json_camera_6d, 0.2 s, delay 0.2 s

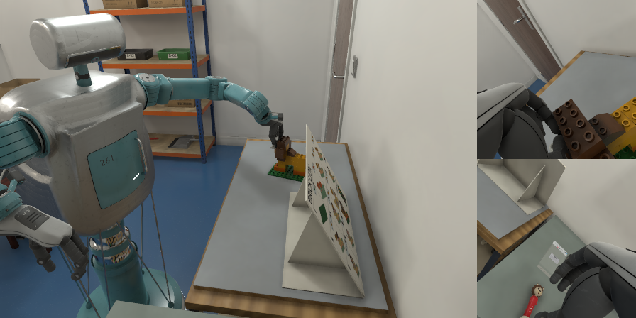R -321 199 582, 4 89 46, 98 5 -17, 43, tips 15 18 124, 21 76 125, 4 76 126. L 156 -60 1237, 19 90 39, -44 44 -79, 0, tips 18 -34 106, 19 -54 108, 6 -44 66. Base. Camera 659, -4 -88 -47
{"right": {"position": [-0.321, 0.199, 0.582], "rotation": [0.176, -0.462, 0.869, 0.984, 0.048, -0.174], "gripper": 0.043, "thumb": [0.015, 0.018, 0.124], "index": [0.021, 0.076, 0.125], "middle": [0.004, 0.076, 0.126]}, "left": {"position": [0.156, -0.060, 1.237], "rotation": [0.878, 0.020, -0.479, -0.439, 0.436, -0.786], "gripper": 0.000, "thumb": [0.018, -0.034, 0.106], "index": [0.019, -0.054, 0.108], "middle": [0.006, -0.044, 0.066]}, "base": [0.000, 0.000, 0.000]}

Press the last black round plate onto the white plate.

{"right": {"position": [-0.321, 0.199, 0.582], "rotation": [0.176, -0.461, 0.869, 0.984, 0.047, -0.174], "gripper": 0.044, "thumb": [0.015, 0.017, 0.124], "index": [0.021, 0.077, 0.125], "middle": [0.004, 0.076, 0.126]}, "left": {"position": [0.155, -0.066, 1.234], "rotation": [0.878, 0.020, -0.479, -0.439, 0.436, -0.786], "gripper": 0.002, "thumb": [0.018, -0.036, 0.106], "index": [0.019, -0.053, 0.108], "middle": [0.006, -0.043, 0.074]}, "base": [0.000, 0.000, 0.000]}
